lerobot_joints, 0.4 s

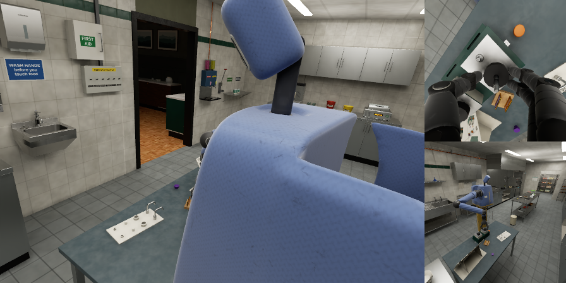R joints 85 66 -106 118 -72 -12 92, 589 -422 166, 0 0 -100, 66 75 0, 53, tips 0 -38 176, 15 38 178, -15 37 178. Torso joints 910. Base. Camera -133 421 921, 60 -72 -34, -75 -66 8
{"j1.pos": 85.1, "j2.pos": 65.9, "j3.pos": -106.5, "j4.pos": 117.5, "j5.pos": -72.0, "j6.pos": -11.5, "j7.pos": 91.8, "grip.pos": 35, "thumb_x.pos": 0.0, "thumb_y.pos": -38.3, "thumb_z.pos": 176.3, "index_x.pos": 15.2, "index_y.pos": 37.7, "index_z.pos": 178.0, "middle_x.pos": -15.2, "middle_y.pos": 37.2, "middle_z.pos": 178.2, "t1.pos": 909.8, "forward.pos": 0.0, "left.pos": 0.0, "turn_left.pos": 0.0}

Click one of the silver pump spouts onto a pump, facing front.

{"j1.pos": 90.8, "j2.pos": 65.7, "j3.pos": -105.4, "j4.pos": 119.8, "j5.pos": -77.2, "j6.pos": -7.4, "j7.pos": 97.0, "grip.pos": 14, "thumb_x.pos": 0.0, "thumb_y.pos": -17.9, "thumb_z.pos": 173.8, "index_x.pos": 15.2, "index_y.pos": 21.1, "index_z.pos": 176.1, "middle_x.pos": -15.2, "middle_y.pos": 19.5, "middle_z.pos": 176.2, "t1.pos": 912.5, "forward.pos": 0.0, "left.pos": 0.0, "turn_left.pos": 0.0}
